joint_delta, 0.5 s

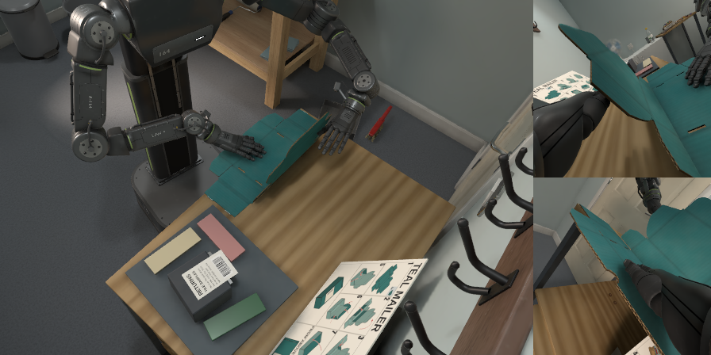R joints 17 31 -74 117 -12 -48 48, 340 43 784, 22 20 -95, 70 64 30, 26, tips 46 87 63, 23 121 80, 4 130 83, -14 122 81, -34 103 72. L joints 44 55 -53 79 122 -58 -67, 527 241 899, 0 -36 -93, -39 86 -33, 22, tips 44 -88 63, 22 -116 86, 4 -129 86, -15 -121 82, -33 -101 74. Torso joints 747. Base. Camera 996 -455 1868, -40 39 -83, 62 78 7

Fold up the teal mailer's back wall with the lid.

R516494490488539479485485t500500500i499490510m502489513r501488512l500501499 L544570427680408423751501t505502499i501499498m500501501r500500501l500498498 T499 B500500500
